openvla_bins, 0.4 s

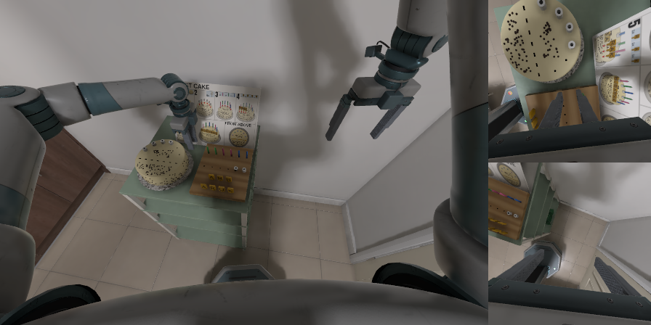R 322 -83 532, 0 59 80, 100 -4 3, 128. L -222 -83 775, -1 59 81, 16 -80 58, 34. Base. Camera 713, 0 -59 -81

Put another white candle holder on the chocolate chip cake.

128 128 128 128 128 128 255 200 153 120 128 128 128 67 128 128 128
